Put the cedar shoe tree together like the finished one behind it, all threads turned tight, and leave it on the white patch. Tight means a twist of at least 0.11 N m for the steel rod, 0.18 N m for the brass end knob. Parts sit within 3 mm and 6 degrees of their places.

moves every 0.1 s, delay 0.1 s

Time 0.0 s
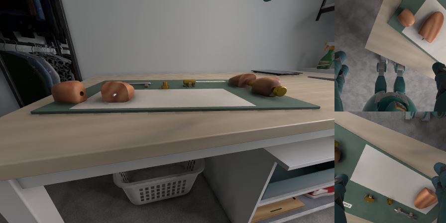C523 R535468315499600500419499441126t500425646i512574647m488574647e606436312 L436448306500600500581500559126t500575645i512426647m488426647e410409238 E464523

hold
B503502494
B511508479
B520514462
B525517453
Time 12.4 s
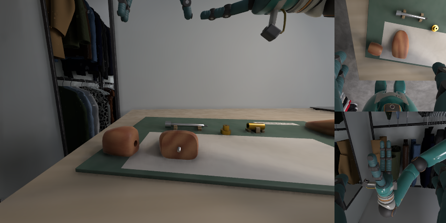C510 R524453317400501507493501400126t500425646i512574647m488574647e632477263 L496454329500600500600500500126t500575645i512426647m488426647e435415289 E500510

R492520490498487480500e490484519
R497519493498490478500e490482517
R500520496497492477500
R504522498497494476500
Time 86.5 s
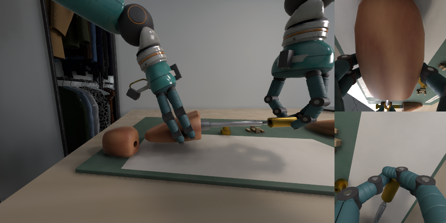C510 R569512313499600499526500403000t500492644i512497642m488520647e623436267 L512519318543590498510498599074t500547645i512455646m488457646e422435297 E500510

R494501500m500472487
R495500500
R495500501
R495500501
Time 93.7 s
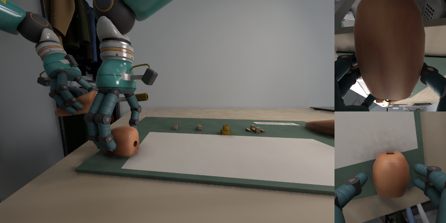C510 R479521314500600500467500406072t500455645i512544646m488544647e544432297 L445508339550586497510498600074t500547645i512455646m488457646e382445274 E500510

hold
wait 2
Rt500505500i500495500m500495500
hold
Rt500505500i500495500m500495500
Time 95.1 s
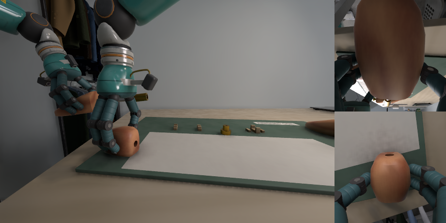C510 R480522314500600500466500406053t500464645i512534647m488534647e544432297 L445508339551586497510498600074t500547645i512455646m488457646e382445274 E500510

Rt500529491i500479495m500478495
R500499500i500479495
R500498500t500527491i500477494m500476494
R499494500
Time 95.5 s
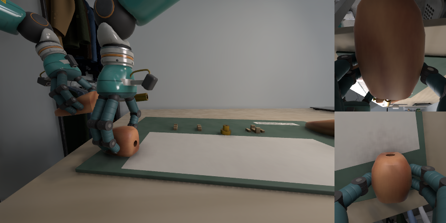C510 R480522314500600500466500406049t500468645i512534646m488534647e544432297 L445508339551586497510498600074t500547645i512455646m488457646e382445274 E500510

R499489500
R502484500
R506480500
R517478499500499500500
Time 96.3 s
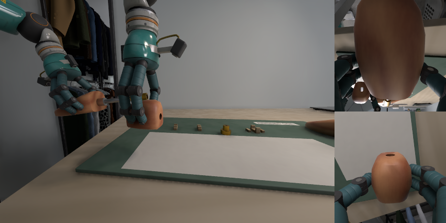C510 R499506313502600500470501405049t500468645i512534646m488534647e564421293 L445508339551586497510497600074t500547645i512455646m488457646e382445274 E500510

R557492498500495497500 L512499496
R557494498500495497500 L524500492500501500500
R557497499500495497500 L536500489
R556498499500495497500e549511487 L544500487500500500500
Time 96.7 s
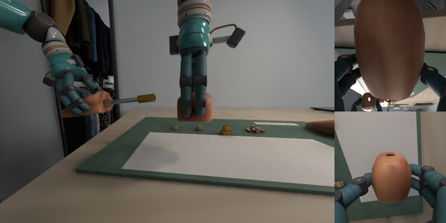C510 R524504312505600500477501403049t500468645i512534646m488534647e585419287 L454509336550586497510498599074t500547645i512455646m488457646e384444276 E500510

R557499499500495497500 L547500485500500500500
R558501499500495497500 L548502485e518491515
R557502499500495497500 L548501485e520491516
R557503499500496497500e543517475 L547502485500500500500
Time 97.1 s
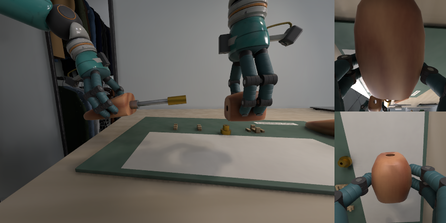C510 R549504311509600501485502401049t500468645i512534646m488534647e606424278 L475509330549587497510498599074t500547645i512455646m488457646e392440282 E500510

R556505500500497498500e542521473 L547503485
R550509501 L547505485500501500500
R540514502500499499500 L547506485
R520514504 L545507486
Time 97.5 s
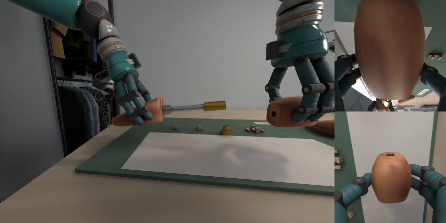C510 R571509311510599501488502401049t500468645i512534646m488534647e621433267 L496512323548587497511498599074t500547645i512455646m488457646e404438291 E500510

R496509504 L543510487
R485504503 L535512489
R490501501 L523513493500500500500
L512510496
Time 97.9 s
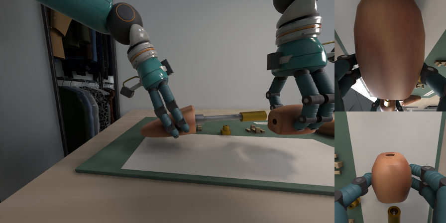C510 R568511312511599501488502401049t500468645i512534646m488534647e620433270 L512517318548588497511498599074t500547645i512455646m488457646e418438297 E500510

hold
L500500500
hold
hold
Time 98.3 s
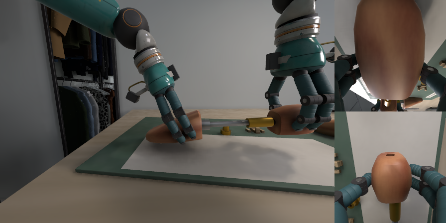C510 R568511312511599501488502401049t500468645i512534646m488534647e620433270 L513519318548588497511497599074t500547645i512455646m488457646e419438297 E500510

hold
R498500499
R497499498
R496499498
R495499498
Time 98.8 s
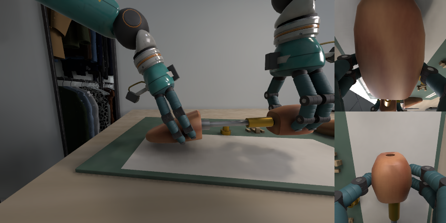C510 R568511312511599501488502401049t500468645i512534646m488534647e619433270 L513519318548588497511497599074t500547645i512455646m488457646e419438297 E500510

R495500499
R495500500
R495500500
R494500500
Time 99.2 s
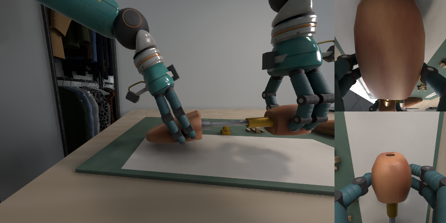C510 R565511312511599501488502401049t500468645i512534646m488534647e618432272 L513519318548588497511497599074t500547645i512455646m488457646e419438297 E500510

R494501500
R495501501
R495500501
R495500500
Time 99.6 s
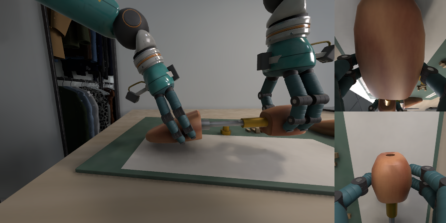C510 R563511312511599501488502401049t500468645i512534646m488534647e616432274 L513519318548588497511497599074t500547645i512455646m488457646e419438297 E500510

R495501500
R495501500
R493500501
R493500501
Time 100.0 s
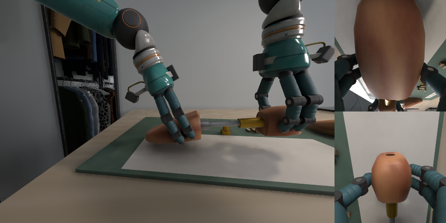C510 R561512312512599501488502401049t500468645i512534646m488534647e615432275 L512519318547588497511497599074t500547645i512455646m488457646e418438297 E500510

R501499499 L501499500
R503499499
R501500500500500500500
L500499499500500500500
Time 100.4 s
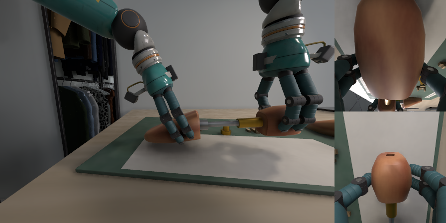C510 R561512312511599501488502401049t500468645i512534646m488534647e615432275 L512519318548588497511497599074t500547645i512455646m488457646e418438297 E500510

L499499500
hold
R501499499
R504499499
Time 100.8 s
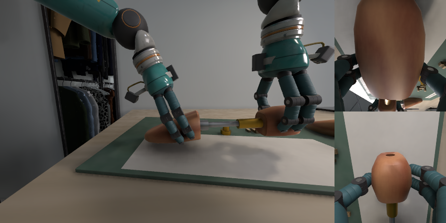C510 R561512312511599501488502401049t500468645i512534646m488534647e615432275 L512519318548588497511497599074t500547645i512455646m488457646e418438297 E500510

R507499499
R510499499
R511498498
R509498499
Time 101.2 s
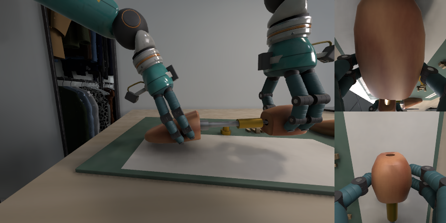C510 R565511311511599501488502401049t500468645i512534646m488534647e618433272 L512519318548588497511497599074t500547645i512455646m488457646e418438297 E500510

R506499500
hold
hold
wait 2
R498500499500501500500
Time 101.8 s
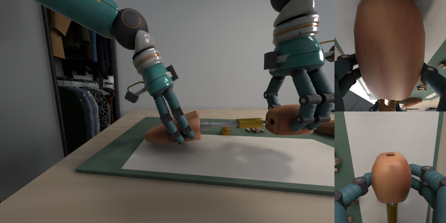C510 R567511311511599501488502401049t500468645i512534646m488534647e619433271 L512519318548588497511497599074t500547645i512455646m488457646e418438297 E500510

R496500499
R495500500
R495500501
R494500501
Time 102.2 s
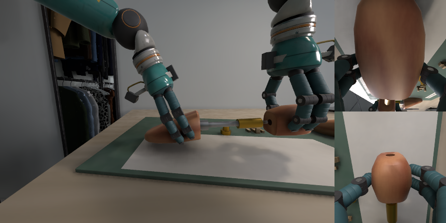C510 R565511311511599500487502401049t500468645i512534646m488534647e618433272 L512519318548588497511497599074t500547645i512455646m488457646e418438297 E500510

R494500501
R494500500
R495500500
R495501500
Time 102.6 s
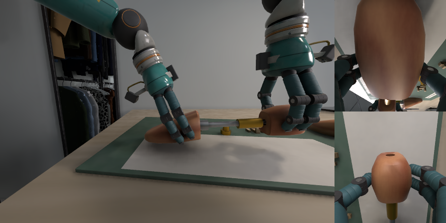C510 R562511312511599501487502401049t500468645i512534646m488534647e616432274 L512519318548588497511497599074t500547645i512455646m488457646e418438297 E500510

R494501501
R494500501
R495500500t500526493i500476494
R496500500
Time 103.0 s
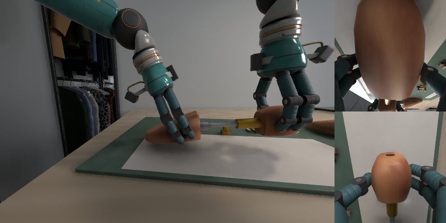C510 R560512312511599501487502401049t500468645i512534646m488534647e615432276 L512519318548588497511497599074t500547645i512455646m488457646e418438297 E500510

R497500500
hold
hold
R495500501
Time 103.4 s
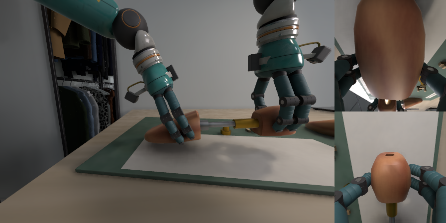C510 R559512312511599501487502401049t500467645i512533646m488533647e614432276 L512519318548588497511497599074t500547645i512455646m488457646e418438297 E500510

R490501501499500500500
R484502502e486496511
R480502503499501501500e482496513
R477501503
